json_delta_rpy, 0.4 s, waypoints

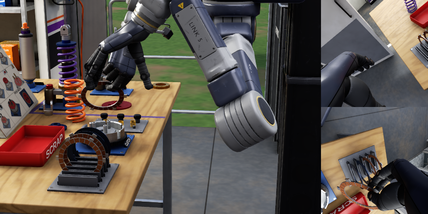R 402 49 241, 60 -29 -74, -24 82 -52, 0, tips 15 41 123, 23 53 125, 5 53 125, -10 43 56, -22 42 51. L 305 369 328, 0 0 -100, -100 0 0, 96, tips 15 12 123, 21 -106 124, 4 -106 125, -13 -107 122, -28 -104 102. Base. Camera 61 1433 603, 14 -95 -29, -99 -15 -1

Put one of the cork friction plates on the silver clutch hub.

{"right": {"position": {"x": 18.3, "y": -98.1, "z": -51.3}, "rotation": {"roll": -23.3, "pitch": 0.1, "yaw": 12.1}, "thumb": {"thumb_x": 2.1, "thumb_y": 19.9, "thumb_z": -8.8}, "index": {"index_x": -2.1, "index_y": -10.0, "index_z": -4.1}, "middle": {"middle_x": 0.7, "middle_y": -10.5, "middle_z": -5.7}, "ring": {"ring_x": -0.1, "ring_y": 0.3, "ring_z": -0.2}, "little": {"little_x": 0.7, "little_y": -0.8, "little_z": 0.8}}, "left": {"position": {"x": 0.1, "y": 0.3, "z": -0.2}, "rotation": {"roll": 0.1, "pitch": -0.1, "yaw": 0.0}}}
